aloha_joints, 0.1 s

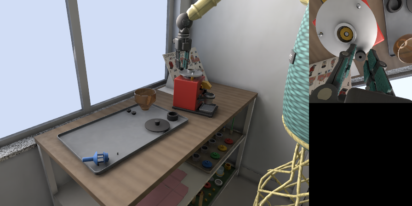R joints 143 53 8 110 -69 -50 -100, 643 -494 1033, 0 -1 -100, 79 61 0, 29. Torso joints 786. Base. Camera 301 628 1327, 38 -83 -42, -91 -42 1
[2.487, 0.922, 0.141, 1.914, -1.205, -0.872, -1.750, 0.26, 0.786, 0.000, 0.000, 0.000]

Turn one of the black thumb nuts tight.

[2.471, 0.973, 0.195, 1.914, -1.255, -0.923, -2.188, 0.26, 0.786, 0.000, 0.000, 0.000]
